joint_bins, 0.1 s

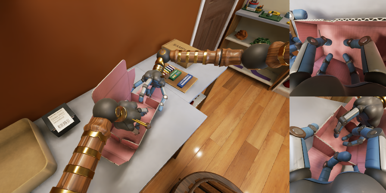R joints 42 49 -82 64 114 -81 -7, 673 -77 65, -27 85 -45, 96 30 0, 176, tips 0 -89 180, 72 0 179, -6 106 179, 26 0 113. L joints 46 55 -99 99 64 -60 25, 660 12 34, 14 -47 -87, -85 40 -35, 59, tips 0 39 178, 39 0 179, 0 -39 179, -40 0 179. Torso joints 405. Base. Camera 379 229 623, 44 -46 -77, -73 -68 -1

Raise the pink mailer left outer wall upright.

128 128 128 128 128 128 128 218 128 133 126 128 128 128 128 128 128 128 128 128 128 128 128 128 128 128 128 95 128 128 128 128 128 128 128 128 128 128 128 128 128 128 128 128
